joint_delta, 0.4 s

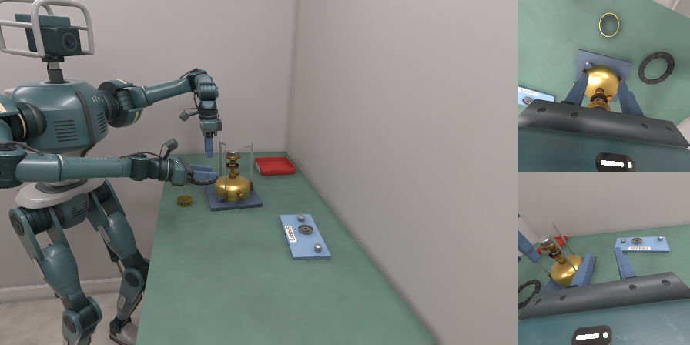R joints 88 25 -103 98 -4 -20 -86, 562 95 195, 59 78 -22, 80 -60 1, 39. L joints 114 53 -106 105 -76 90 -86, 444 248 198, 0 0 -100, -69 72 0, 53. Torso joints 409. Base. Camera 1127 -662 590, -43 82 -38, 88 48 4

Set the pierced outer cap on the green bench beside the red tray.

L533477532329522596367500 B500500500
